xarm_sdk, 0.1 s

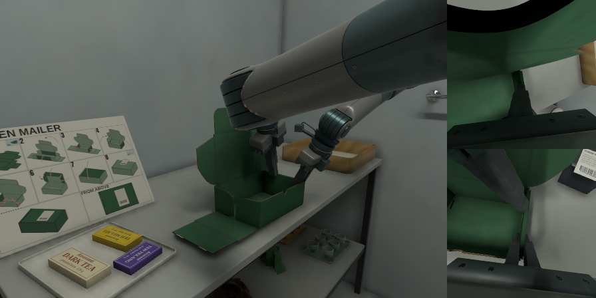R 595 -260 794, 45 1 -89, -2 -100 -3, 10. L 663 -252 850, 8 -40 -91, -5 -91 40, 0. Base. Camera 160 586 1161, 63 -74 -24, -76 -65 1
right.set_servo_cartesian([595.1, -259.8, 793.8, -178.3, -26.7, -2.0])
right.set_gripper_position(64)
left.set_servo_cartesian([663.4, -251.6, 849.9, 156.2, -5.4, -1.1])
left.set_gripper_position(0)
base.move(0.0, 0.0, 0.0)

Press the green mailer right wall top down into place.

right.set_servo_cartesian([596.1, -259.7, 793.4, -178.3, -26.6, -2.0])
right.set_gripper_position(0)
left.set_servo_cartesian([662.2, -250.8, 853.5, 156.6, -5.4, -1.1])
base.move(-0.1, 0.0, 0.0)
